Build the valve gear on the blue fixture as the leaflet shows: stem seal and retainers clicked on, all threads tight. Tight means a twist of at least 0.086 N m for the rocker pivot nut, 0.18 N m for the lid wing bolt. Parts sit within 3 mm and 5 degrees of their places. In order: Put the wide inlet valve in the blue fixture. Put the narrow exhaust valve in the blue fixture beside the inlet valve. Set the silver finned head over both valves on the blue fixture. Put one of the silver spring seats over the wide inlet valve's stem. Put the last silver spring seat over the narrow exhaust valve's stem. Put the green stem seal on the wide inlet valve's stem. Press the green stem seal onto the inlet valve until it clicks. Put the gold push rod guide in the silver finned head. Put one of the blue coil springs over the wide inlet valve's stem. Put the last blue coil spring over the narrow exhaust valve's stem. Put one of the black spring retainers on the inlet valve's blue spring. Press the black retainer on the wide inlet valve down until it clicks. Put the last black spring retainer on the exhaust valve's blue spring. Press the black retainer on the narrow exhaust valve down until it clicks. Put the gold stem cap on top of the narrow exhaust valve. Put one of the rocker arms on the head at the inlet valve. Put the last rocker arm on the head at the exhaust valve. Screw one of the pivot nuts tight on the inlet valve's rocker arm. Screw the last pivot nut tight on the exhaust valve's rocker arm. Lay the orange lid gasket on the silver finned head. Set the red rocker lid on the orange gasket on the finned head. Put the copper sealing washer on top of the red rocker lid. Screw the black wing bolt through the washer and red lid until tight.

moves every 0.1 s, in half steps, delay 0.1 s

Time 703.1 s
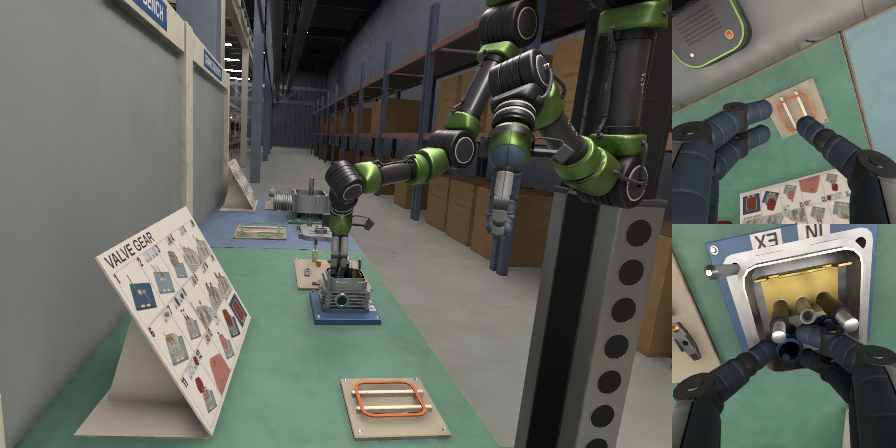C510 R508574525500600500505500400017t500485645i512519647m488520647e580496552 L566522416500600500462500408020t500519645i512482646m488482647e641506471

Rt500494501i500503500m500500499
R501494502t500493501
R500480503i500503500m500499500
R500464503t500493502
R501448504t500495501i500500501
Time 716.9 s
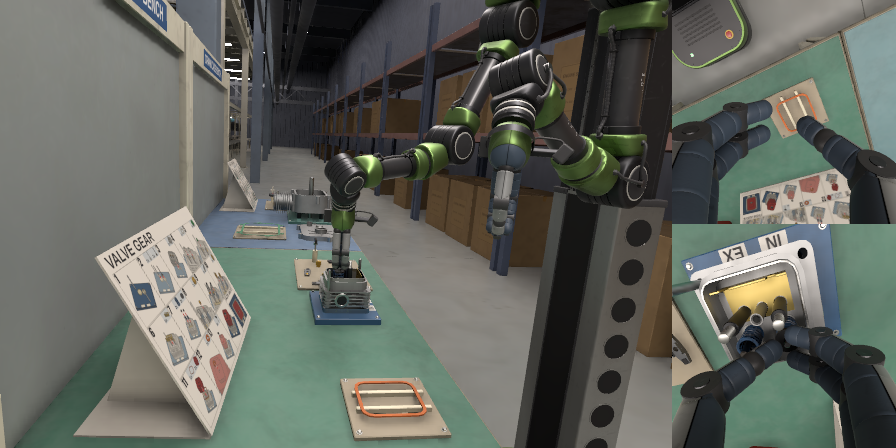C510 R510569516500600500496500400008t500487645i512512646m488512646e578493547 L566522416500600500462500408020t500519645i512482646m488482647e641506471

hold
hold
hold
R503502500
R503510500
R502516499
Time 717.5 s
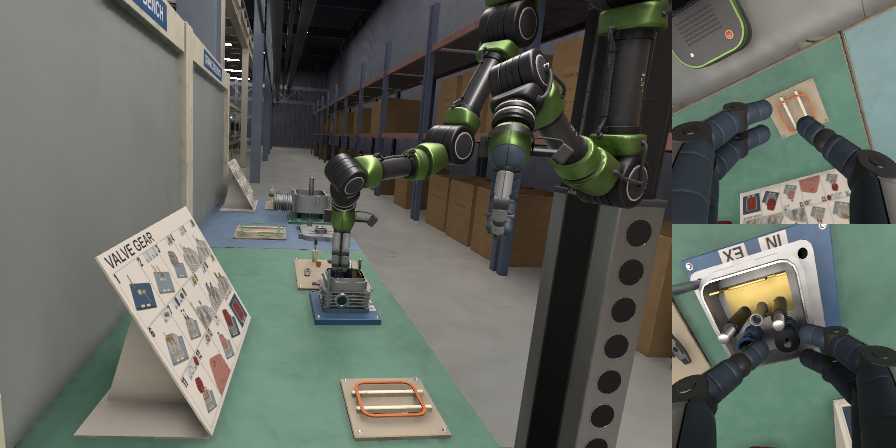C510 R510570516500600500496500400024t500479645i512520647m488520647e578493547 L566522416500600500462500408020t500519645i512482646m488482647e641506471

R500518500
R501516502
hold
hold
hold
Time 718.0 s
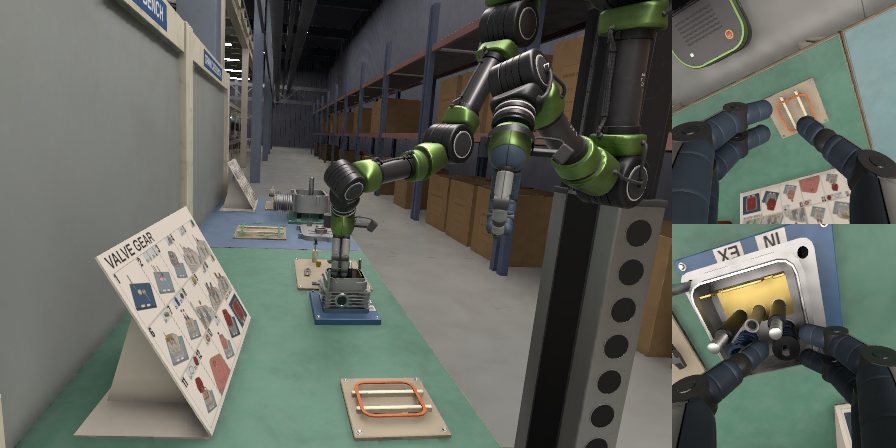C510 R509573515500600500496500400024t500479645i512520647m488520647e577493546 L566522416500600500462500408020t500519645i512482646m488482647e641506471

Rt500499501
hold
Rt500503500i500496500m500496500
Rt500505500i500495500m500495500
Rt500506500i500495500m500495500
Rt500505500i500495500m500495500
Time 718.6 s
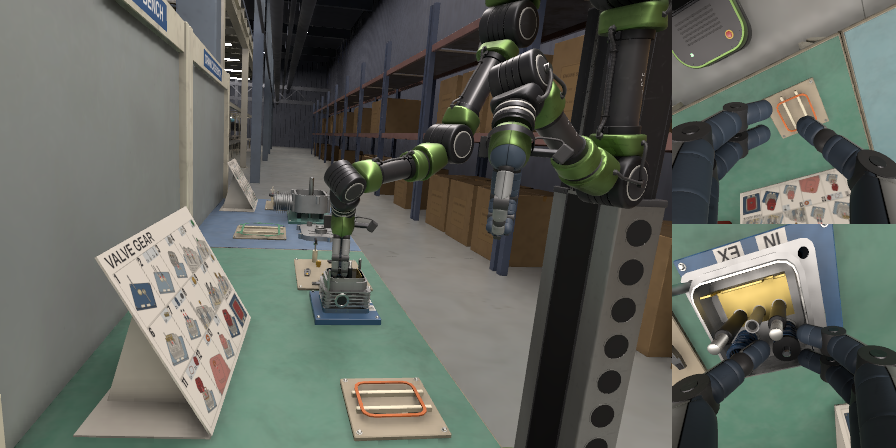C510 R510573515500600500496500400020t500481646i512518647m488517647e577493546 L566522416500600500462500408020t500519645i512482646m488482647e641506471

Rt500500499i500495500m500499500
Rt500503499i500498499m500497499
Rt500504498
hold
R501498502
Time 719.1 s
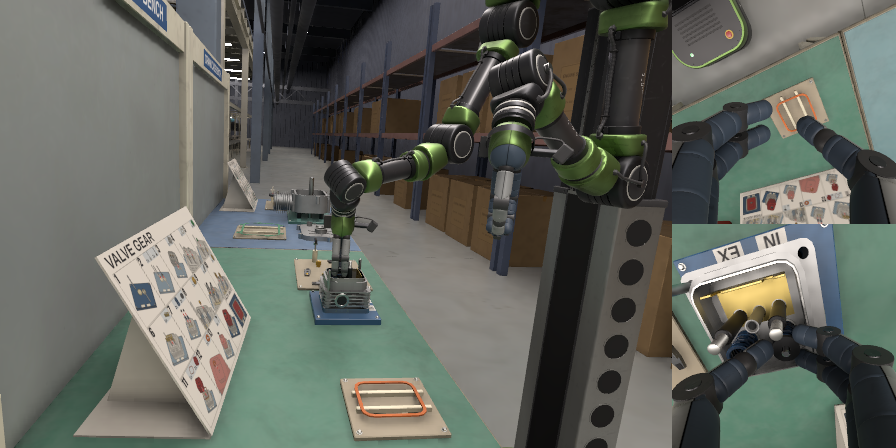C510 R510573515500600500496500400016t500483645i512516647m488516647e577493546 L566522416500600500462500408020t500519645i512482646m488482647e641506471

R501494502
R501488502
R501484502
R501484502
hold
R504494502
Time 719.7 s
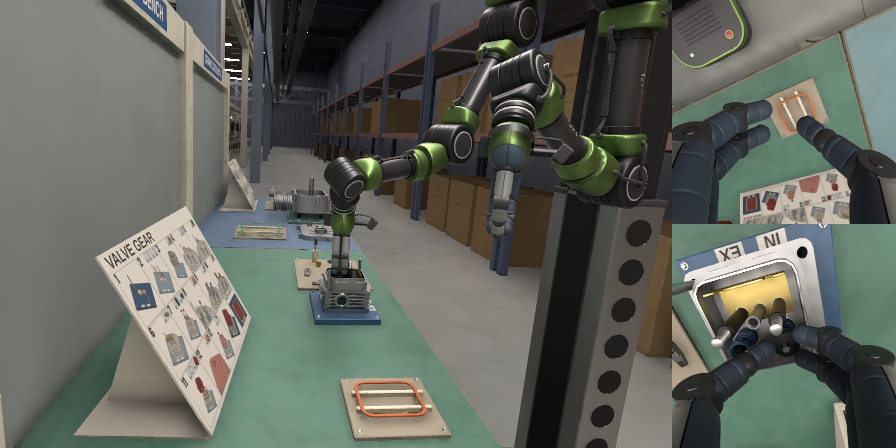C510 R509571515500600500497500400012t500485644i512515646m488515647e577493547 L566522416500600500462500408020t500519645i512482646m488482647e641506471

Rt500501500i500499500
Rt500502501i500496500m500496500
R501498502
Rt500502501m500496500
Rt500504501i500496501m500501500
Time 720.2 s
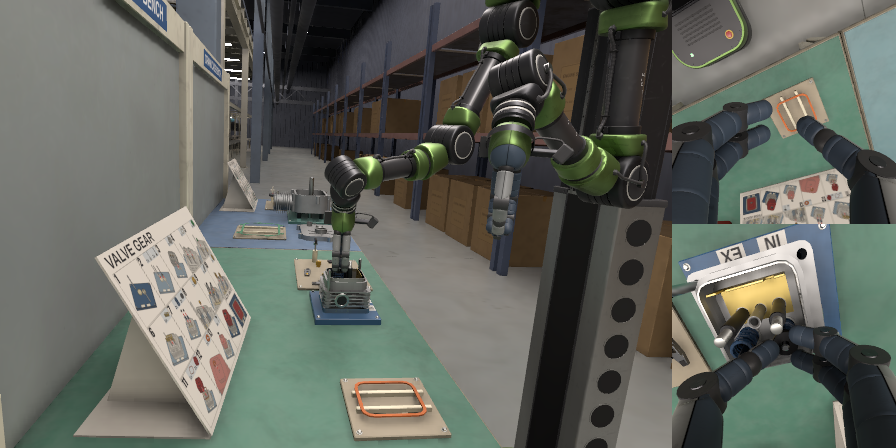C510 R510570515500600500496500400007t500488645i512512646m488512647e577493547 L566522416500600500462500408020t500519645i512482646m488482647e641506471

R501494502t500492501i500507501m500508500
R503486503t500491500i500509500m500509500
R501476502m500506500
R501466502i500504500m500502500
R501464502i500501500
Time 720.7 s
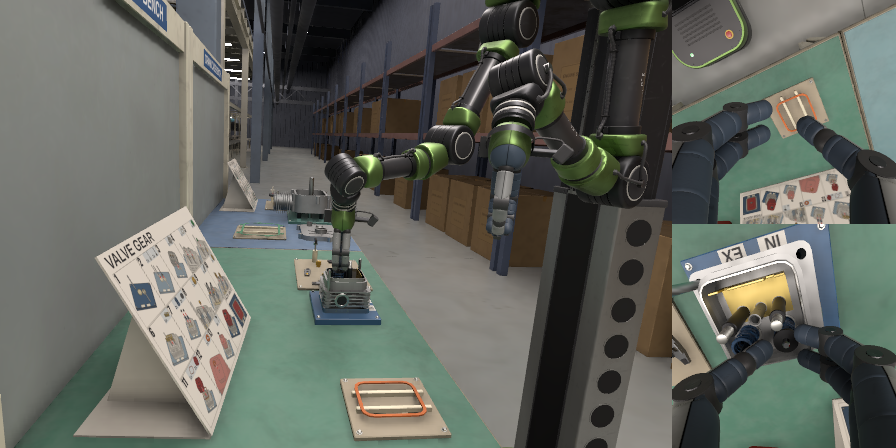C510 R510569515500600500496500400020t500481646i512518647m488519647e578493547 L566522416500600500462500408020t500519645i512482646m488482647e641506471

hold
hold
hold
hold
R501484528500502503500t500495500i500505500m500505500
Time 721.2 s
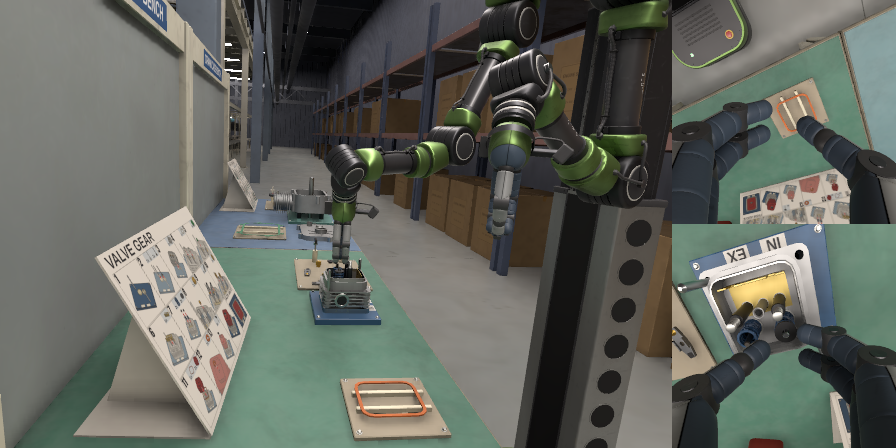C510 R509564515500600500496500400022t500480645i512519647m488519647e578494547 L566522416500600500462500408020t500519645i512482646m488482647e641506471

R499474557498506504500
R499474602498510504500
R498486635498514501500
R495500658502516499500
R494510667502516496500
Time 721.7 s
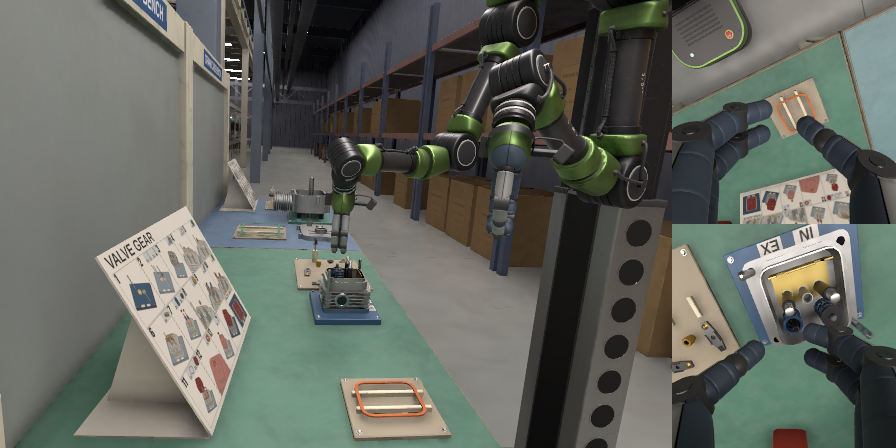C510 R509561531498600499491499400031t500475646i512524647m488524647e583498555 L567522416500600500462500408020t500519645i512482646m488482647e641506471

R493518668503516497500
R496524668502516499500
R494528667501516502500
R497530667501518502500
R496534666503518500500
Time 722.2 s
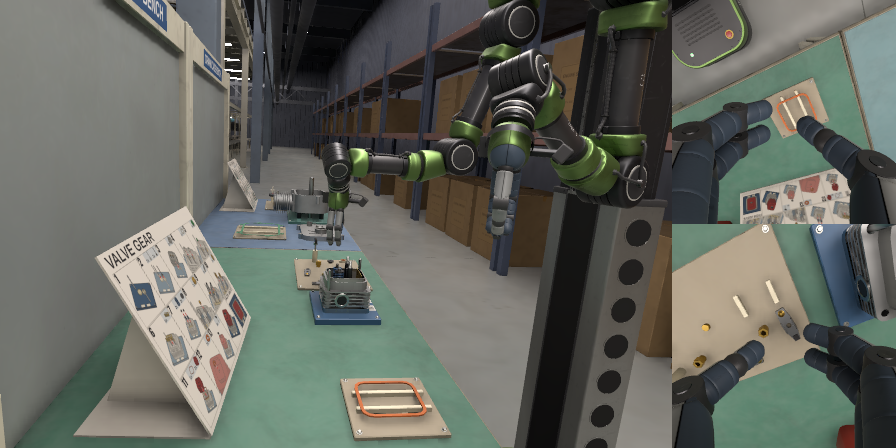C510 R507565566500600499479499402032t500475646i512524647m488524647e587501567 L566522416500600500462500408020t500519645i512482646m488482647e640506471

R496538666503516500500
R495542664503516500500
R495546661501516502500
R495552656501516502500
R494556646501514502500
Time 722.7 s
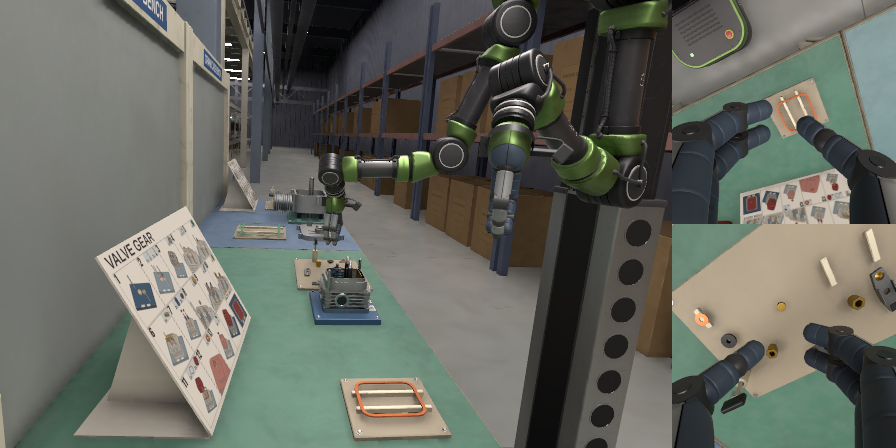C510 R505574599500600499468499405032t500475646i512524647m488524647e585501576 L566522416500600500462500408020t500519645i512482646m488482647e641506471

R498558616501512502500
R499554584
R500538545
hold
hold
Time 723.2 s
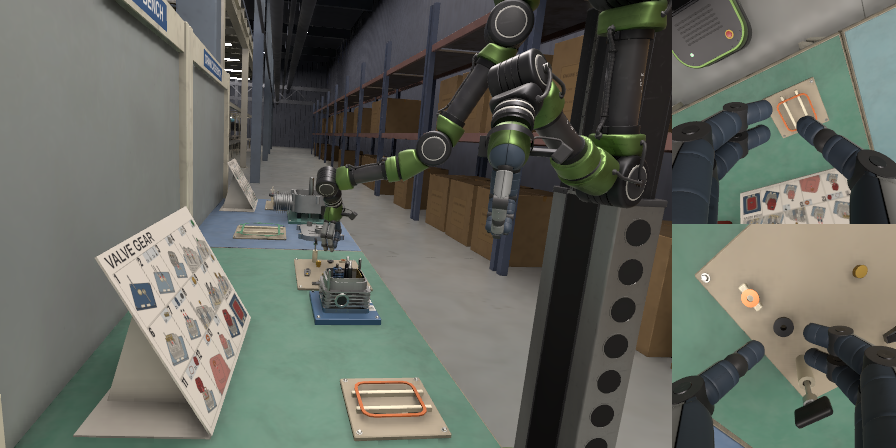C510 R504585619500600499462499408032t500475646i512524647m488524647e576497584 L566522417500600500462500408020t500519645i512482646m488482647e641506471

hold
hold
hold
hold
R501518502
R501538502
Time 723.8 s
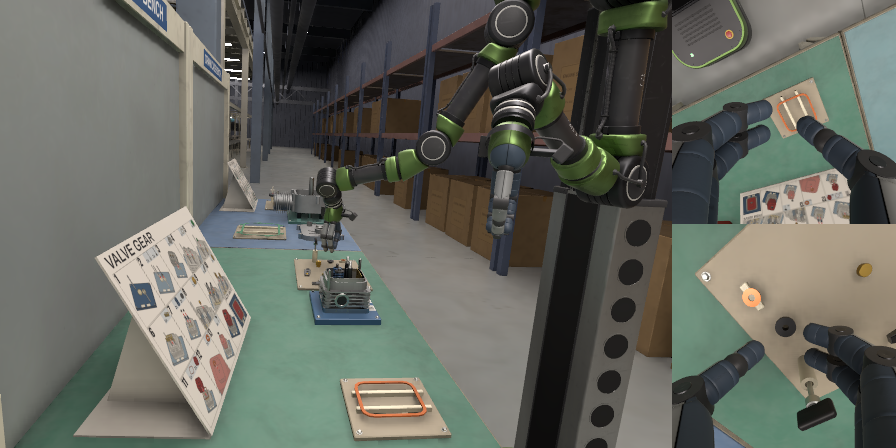C510 R504585619499600500462500408032t500475646i512524647m488524647e576497584 L566522417500600500462500408020t500519645i512482646m488482647e641506471

R501552502499502498500
R502550499
R502540499
R502530499
R503518500
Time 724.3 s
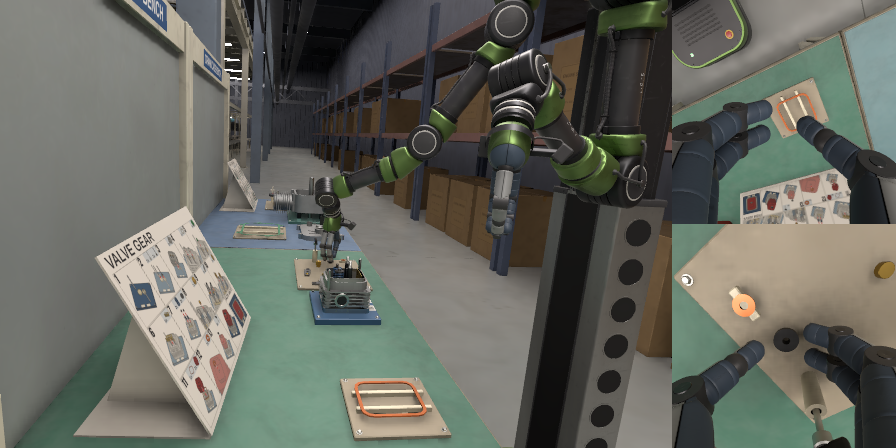C510 R504594620500600499461499408032t500475646i512524647m488524647e569492586 L566522417500600500462500408020t500519645i512482646m488482647e641506471

hold
hold
hold
Rt500499500
hold
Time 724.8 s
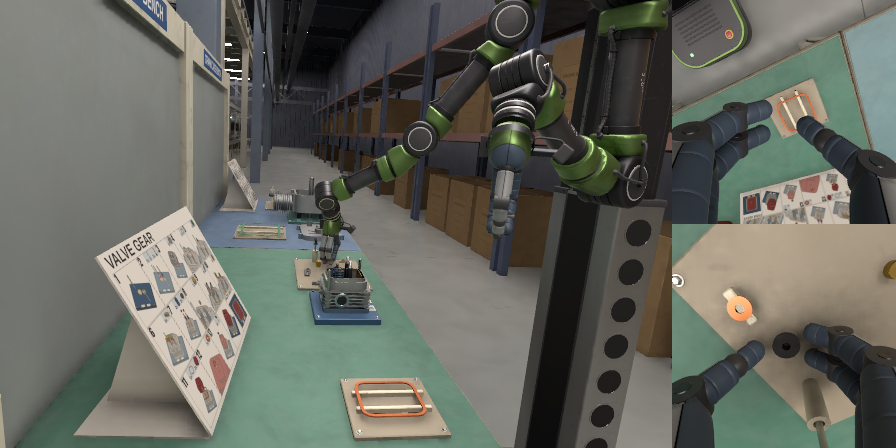C510 R504596620500600499461499408031t500475645i512524647m488524647e566491587 L567522416500600500462500408020t500519645i512482646m488482647e641506471

Rt500504500i500495500m500495500
hold
Ri500495500m500495500
Rt500504500i500495500m500495500
Rt500504500i500495500m500495500
Rt500504500i500495500m500495500
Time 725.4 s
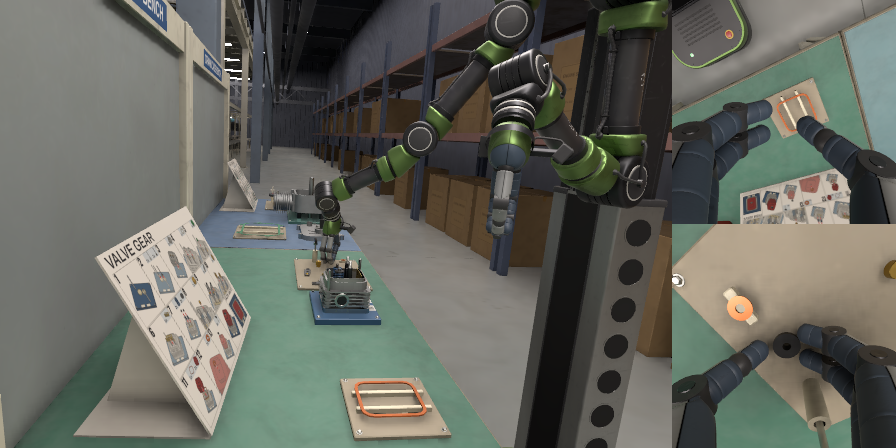C510 R504596620500600500461500408023t500479645i512519647m488519647e566491587 L566522416500600500462500408020t500519645i512482646m488482647e641506471

Rt500504500i500495500m500495500
Rt500499500i500499500m500495500
Rt500499500m500498500
Rt500502499i500498499m500499499
hold
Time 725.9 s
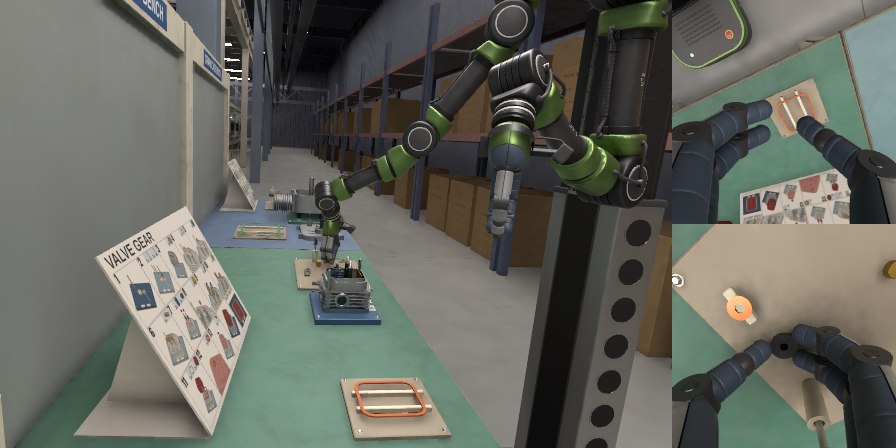C510 R504596620500600499461499408017t500481645i512515647m488514647e566491587 L566522416500600500462500408020t500519645i512482646m488482647e641506471

hold
R504496499
R504488499
R502474499
R502458499
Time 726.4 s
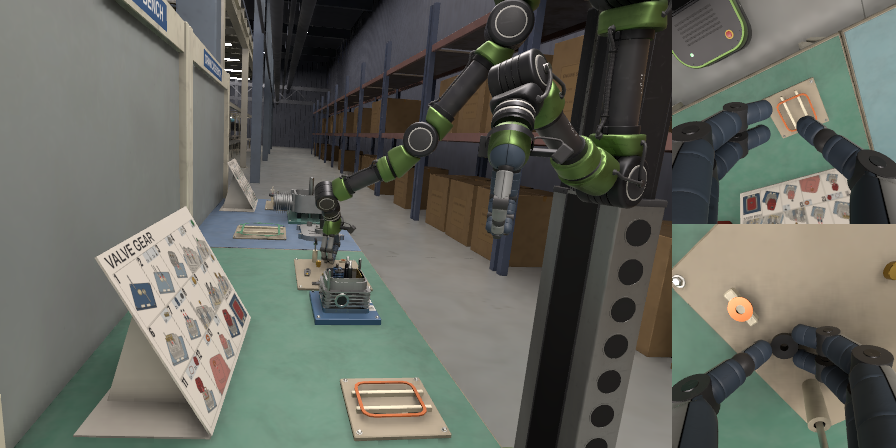C510 R504596620500600499461499408016t500481645i512515647m488514646e567491587 L566522417500600500462500408020t500519645i512482646m488482647e641506471

R503456500
R504468499
hold
hold
hold
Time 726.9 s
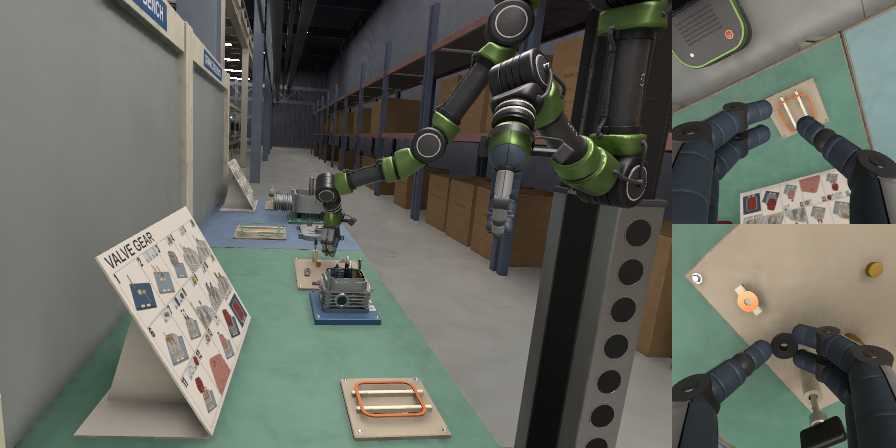C510 R504589620500600499461499408016t500481645i512515647m488514646e572495585 L567522417500600500462500408020t500519645i512482646m488482647e641506471

hold
R503482479501496502500
R503464452501492502500
R506446415500486500500
R506436386500482500500
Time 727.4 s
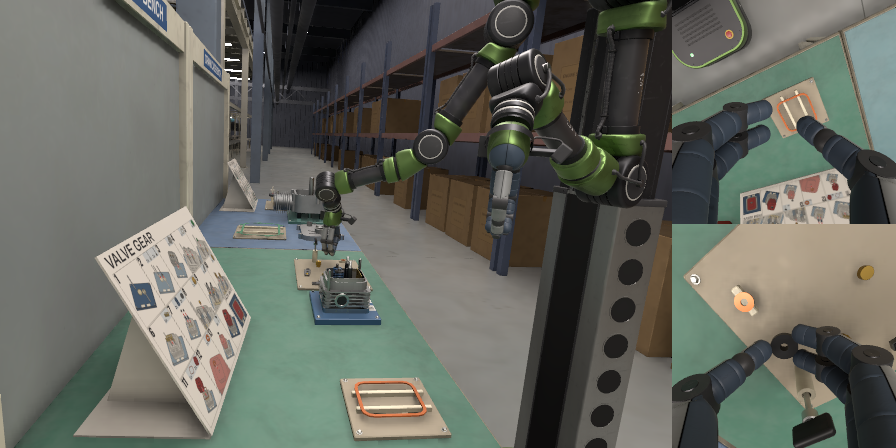C510 R504587617500600500463500407016t500481645i512515647m488514646e575496584 L566522417500600499462500408020t500519645i512482646m488482647e641506471

R508434366500478500500
R508436355500476500500
R509440352499476498500
R507442350499476498500
R506444349499476498500
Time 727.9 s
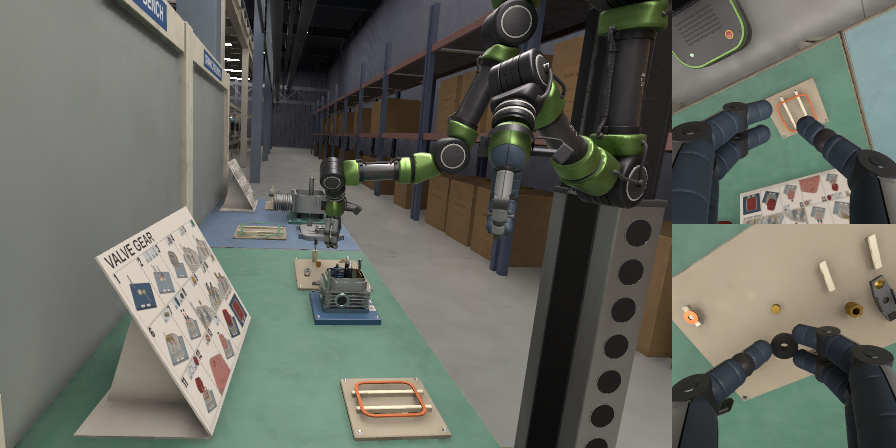C510 R505574591500600500477500403016t500481645i512515647m488514646e586501574 L566522416500600500462500408020t500519645i512482646m488482647e641506471

R507448347500476500500
R508452345500476500500
R508456345500476500500
R506462343499476498500
R506470343497474500500
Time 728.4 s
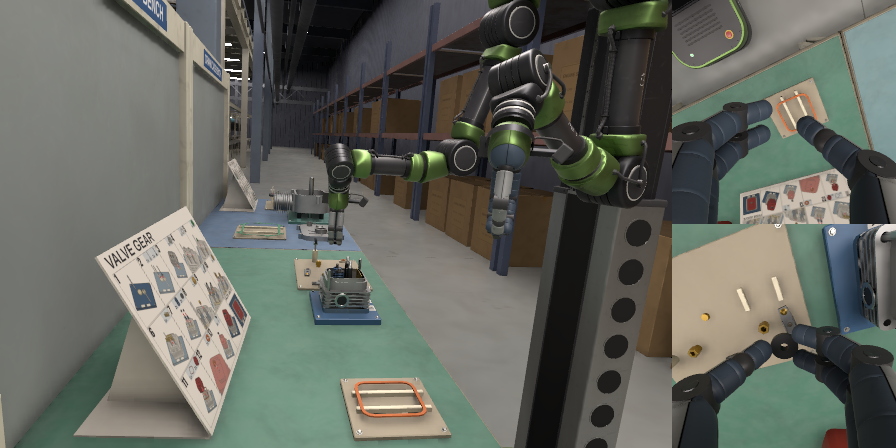C510 R507564560500600501493501400016t500481645i512515647m488514646e588502566 L566522416500600500462500408020t500519645i512482646m488482647e640506471

R506488346497476500500
R507504356497476500500
R507526390499482498500
R506538428499488498500
R504534465
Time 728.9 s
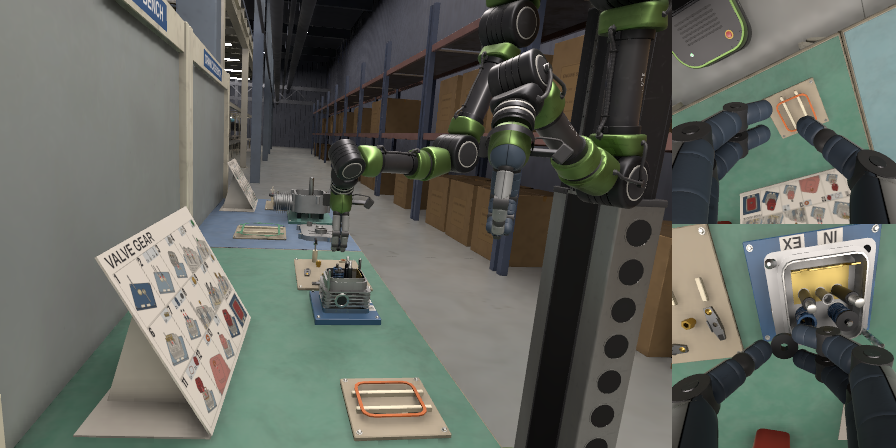C510 R508562529500600501510501401016t500481645i512515647m488514646e584498555 L566522416500600500462500408020t500519645i512482646m488482647e641506471

hold
hold
hold
hold
hold
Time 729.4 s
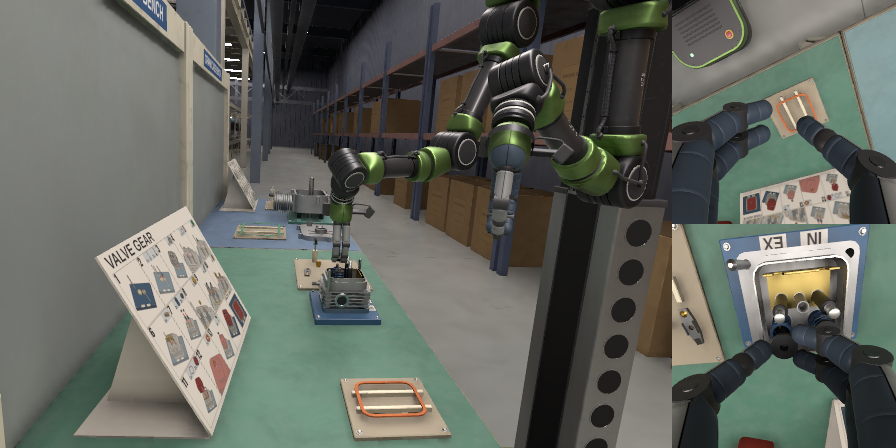C510 R508567525500600500513500401016t500481645i512515647m488514646e582497553 L566522416500600500462500408020t500519645i512482646m488482647e641506471

R501508502
R500516503
R501524504
R503522503
R503516503
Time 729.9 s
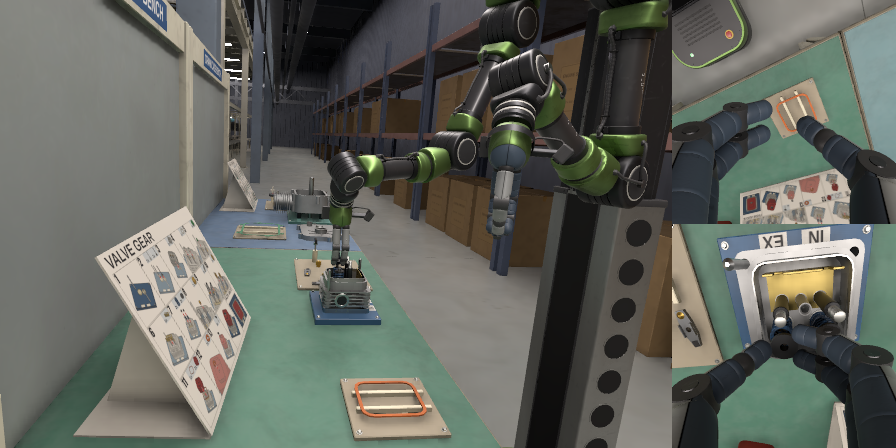C510 R508569525500600500513500401016t500481645i512515647m488514646e582497553 L566522416500600500462500408020t500519645i512482646m488482647e641506471

R503508500498500501500
hold
hold
hold
hold
Rt500501500i500499500
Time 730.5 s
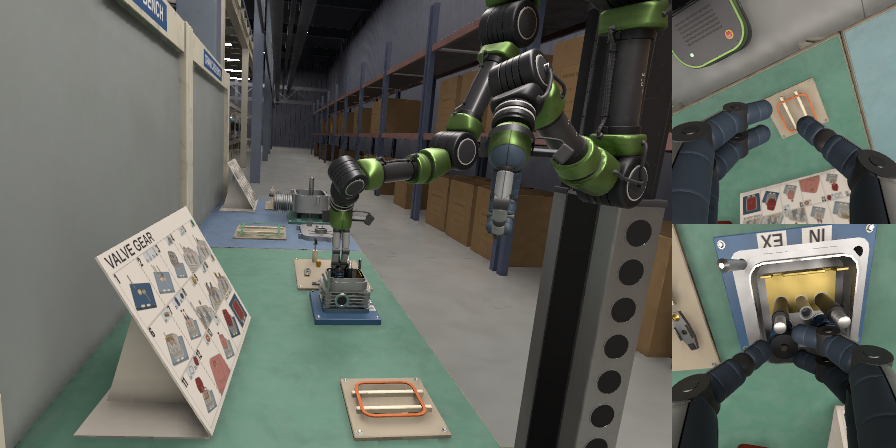C510 R508571525500600500513500401016t500481645i512515647m488514646e582497553 L566522416500600500462500408020t500519645i512482646m488482647e641506471

R503496503t500499500i500501500m500501500
R501490504t500498500i500502500m500502500
R501482507
R501484507i500502500m500502500
Rt500501500i500502500m500503500
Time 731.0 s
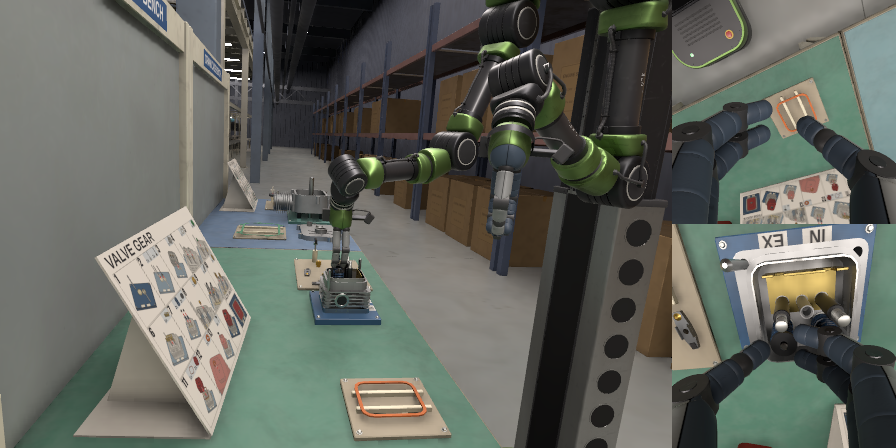C510 R508570525500600499513500401019t500480645i512516647m488516646e582497553 L566522416500600500462500408020t500519645i512482646m488482647e641506471

hold
hold
Rt500503500i500495500m500496500
Rt500504500
Rt500504500i500495500
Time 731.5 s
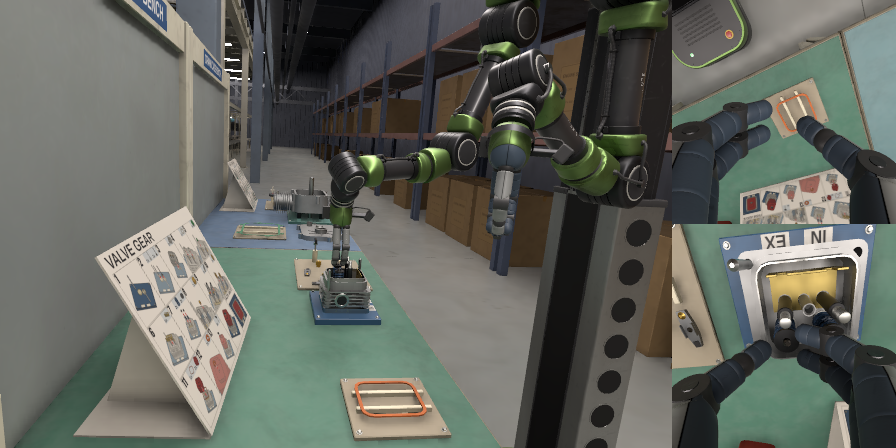C510 R508569526500600500513500401017t500482645i512516647m488517646e583498554 L566522416500600500462500408020t500519645i512482646m488482647e641506471

Rt500504500i500495500m500495500
Rt500504500i500495500
Rt500504500i500495500m500495500
Rt500504500i500494500m500495500
Rt500504500i500494500m500495500
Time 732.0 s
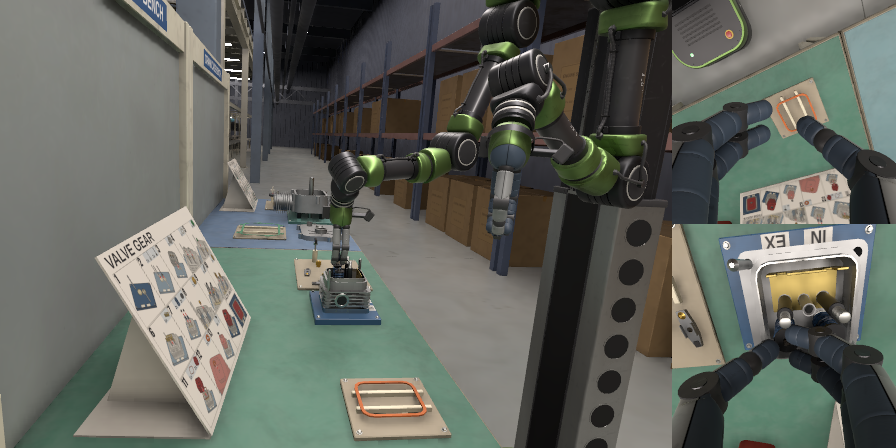C510 R508569526500600500513500401005t500488645i512509647m488510647e583498554 L566522416500600500462500408020t500519645i512482646m488482647e641506471

Rt500504500m500495500
Rt500504500m500496500
Rt500501500m500499500
R501506502t500503498i500497498m500497498
R501514502t500507497i500494497m500494497
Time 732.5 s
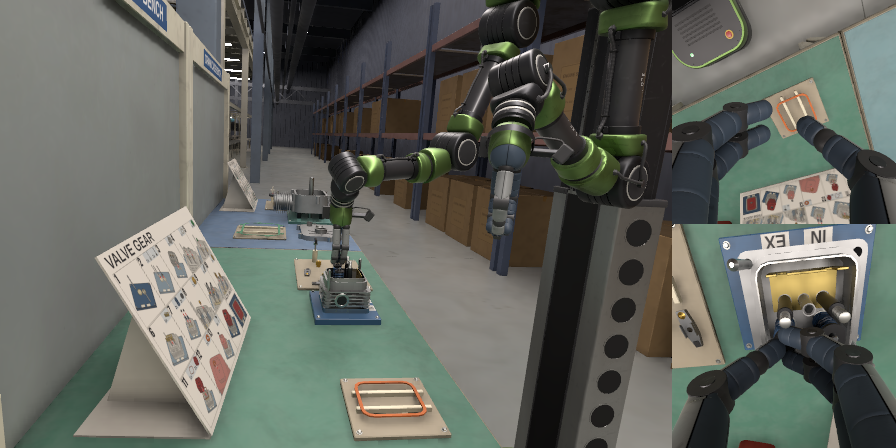C510 R508569526500600500513500401000t500492645i512504647m488505647e583498554 L566522416500600500462500408020t500519645i512482646m488482647e641506471

R501520502t500510496i500492496m500492497
R501522502t500506498i500495498m500495499
R504526502t500502499i500496499m500498499
R504532502
hold
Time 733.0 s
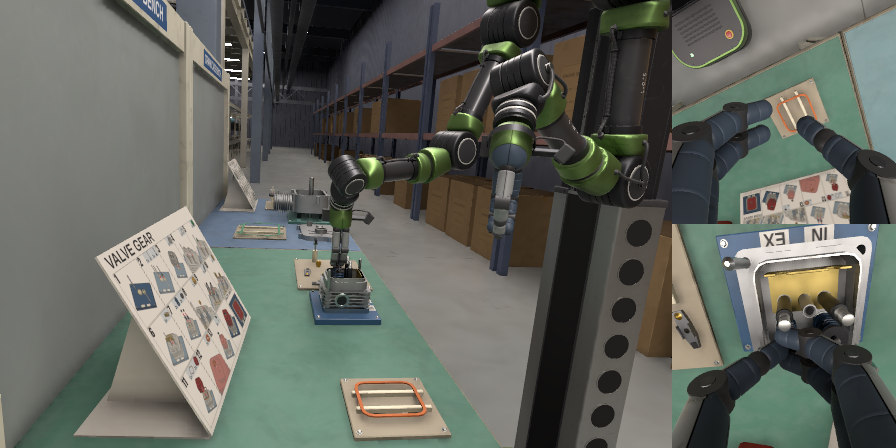C510 R508571525499600500513500401000t500494644i512502645m488502645e582497553 L567522416500600500462500408020t500519645i512482646m488482647e641505471

Rm500499500
hold
hold
R504518505
R504508505
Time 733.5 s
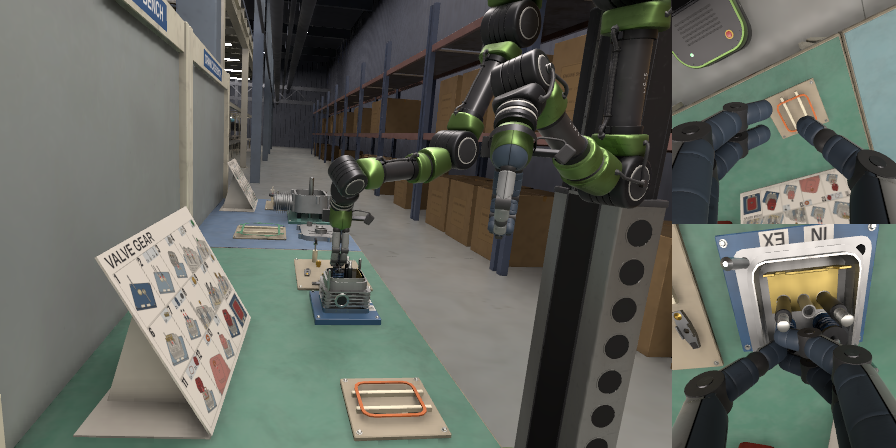C510 R508571525499600500512500401000t500494643i512501645m488502645e581497553 L567522416500600500462500408020t500519645i512482646m488482647e640505471

R504498505
R503490503
R503488503
R504490502
Rt500504499i500498499m500498499
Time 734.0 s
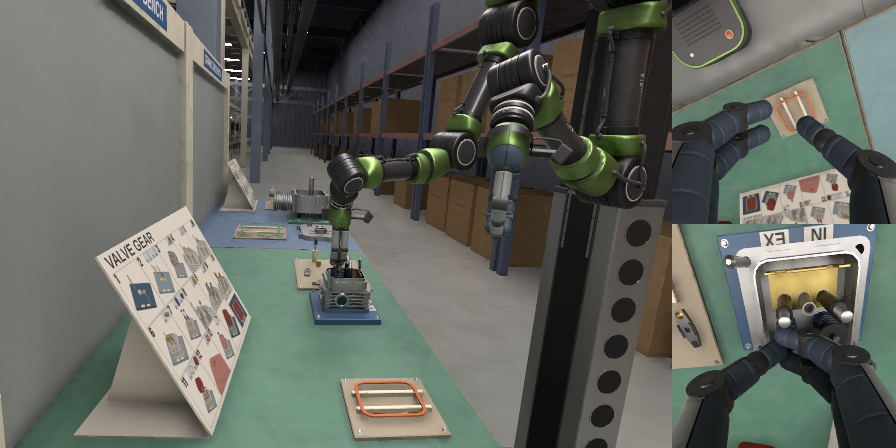C510 R508570526500600500513500401000t500494644i512502646m488503646e582497553 L566522416500600500462500408020t500519645i512482646m488482647e640506471

Rt500505498i500497498m500497499
Rt500506498i500496498
Rt500506497m500496498
Rt500504498i500497498m500498498
Rt500496500i500506500m500506500
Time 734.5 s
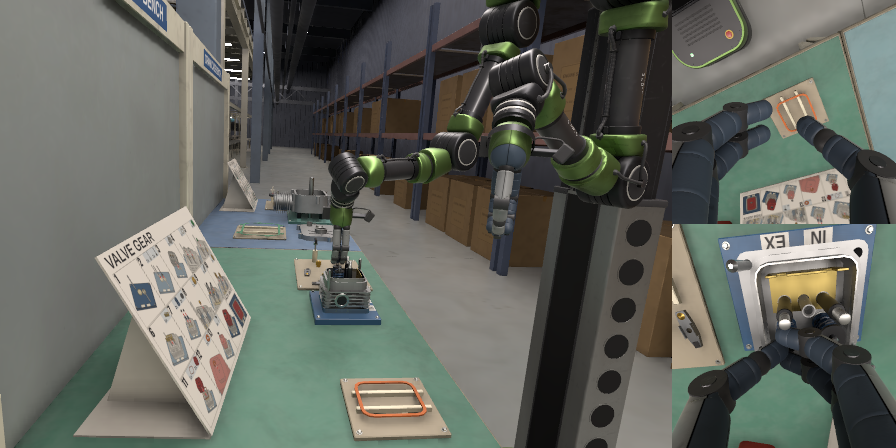C510 R508569526500600500513500401000t500495644i512502646m488503646e583498553 L566522416500600500462500408020t500519645i512482646m488482647e640506471

Rt500487501i500515501m500515501
Rt500484502i500517501m500517502
hold
Rm500506500
Rt500498500
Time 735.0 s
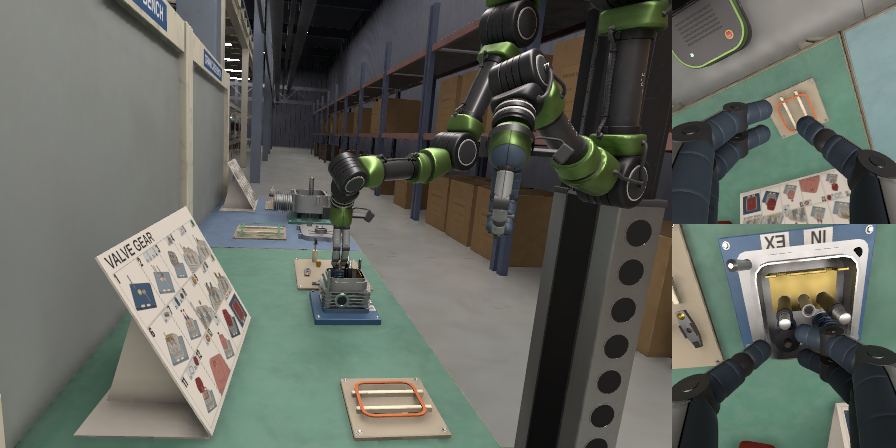C510 R508569526500600500513500401022t500480646i512518647m488519647e583498554 L566522416500600500462500408020t500519645i512482646m488482647e641506471

hold
R501502502
R502510499
R502516499
R502520499
R503516500
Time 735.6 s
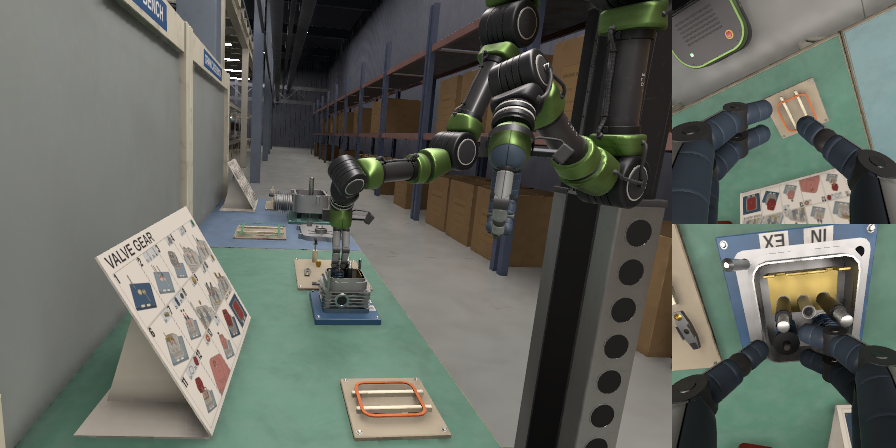C510 R508571525500600500513500401024t500479646i512520647m488520646e582497553 L566522416500600500462500408020t500519645i512482646m488482647e641506471

hold
hold
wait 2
Rt500505500i500495500m500496500
hold
Rt500505500i500495500m500496500
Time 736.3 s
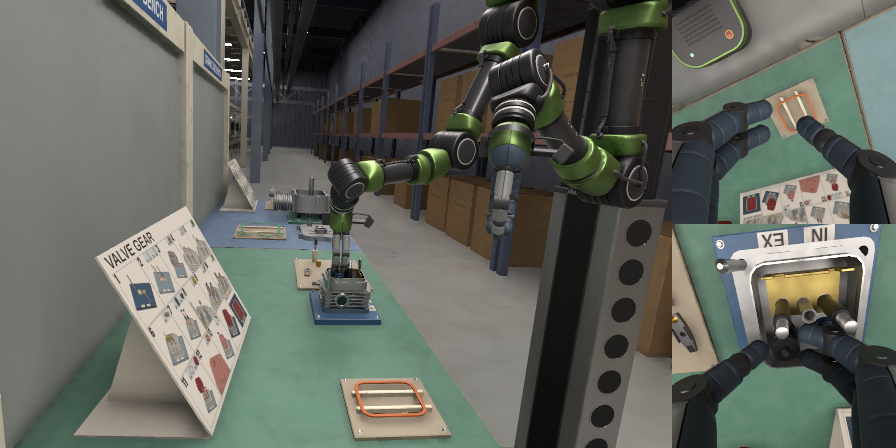C510 R508573525500600500513500401023t500479646i512519647m488519646e582497553 L566522416500600500462500408020t500519645i512482646m488482647e641506471

Ri500495500m500496500
Rt500501500i500499500m500501500
Rt500504498i500498499m500498499
hold
Rt500505498i500497498m500497499
R501496502t500504499
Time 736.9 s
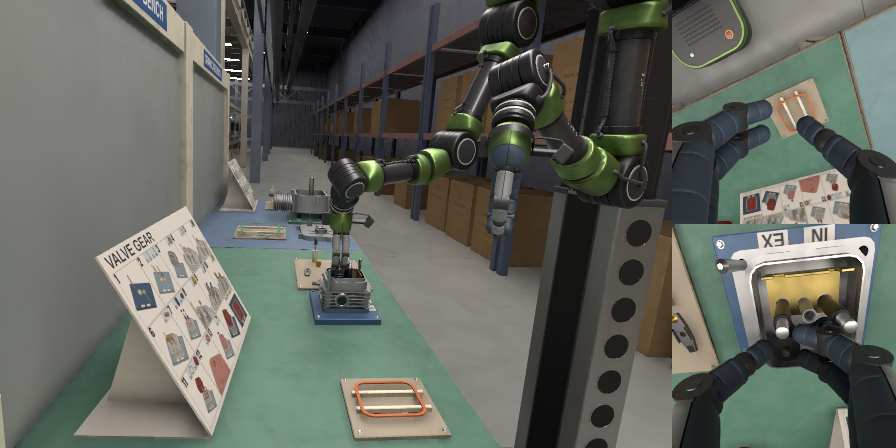C510 R508573525500600500513500401016t500483645i512516647m488517646e582497553 L566522416500600500462500408020t500519645i512482646m488482647e641506471

R501492502i500497499
R501486502
R501484502
R501486502
hold
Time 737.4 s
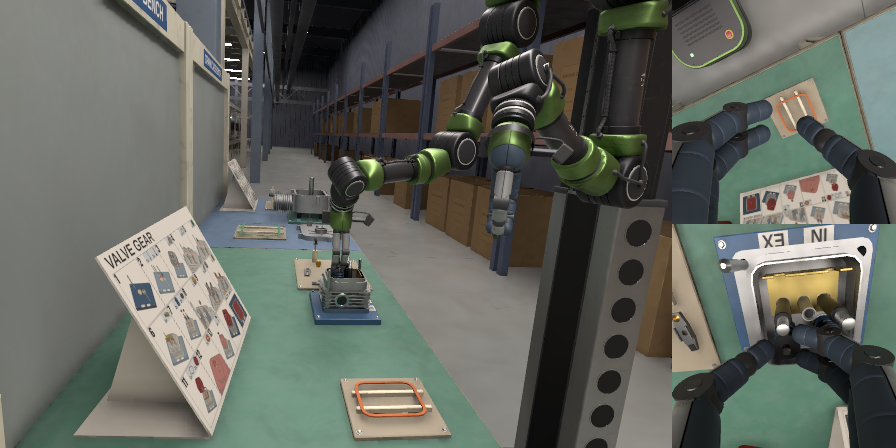C510 R508571525500600500513500401013t500485645i512515646m488516646e582497553 L566522416500600500462500408020t500519645i512482646m488482647e641506471

R501496502
Rt500501501i500499501m500499501
Rt500503501i500497501m500497501
Ri500497501
Rt500504500i500495500m500495500
Rt500497500i500502500m500501500
